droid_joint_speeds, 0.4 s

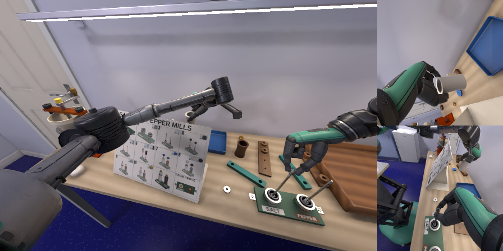R joints 99 72 -95 102 135 -76 -36, 389 -215 195, -44 16 -88, 35 94 -1, 0, tips 16 35 124, 16 56 126, 7 45 62, -10 43 56, -22 42 51. L joints 84 18 -75 85 25 -109 37, 583 118 209, -1 64 -77, -100 -2 0, 28, tips 16 -17 124, 15 -74 125, 6 -45 62, -10 -43 56, -22 -42 51. Torso joints 291. Base. Camera 122 20 510, 78 19 -60, 22 -98 -2

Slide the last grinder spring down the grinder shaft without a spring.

[-0.04, 0.00, -0.01, 0.00, -0.01, 0.03, -0.03, 1.00, 0.000, 0.000, 0.000, 0.000, 0.000, 0.000, 0.000, 0.000, 0.000, 0.000, 0.000, 0.000, 0.000, 0.000, 0.000, 0.00, 0.00, 0.00, 0.00, 0.00, 0.00, 0.00, 0.87, 0.000, 0.000, 0.000, 0.000, 0.000, 0.000, 0.000, 0.000, 0.000, 0.000, 0.000, 0.000, 0.000, 0.000, 0.000, 0.000, 0.000, 0.000, 0.000]
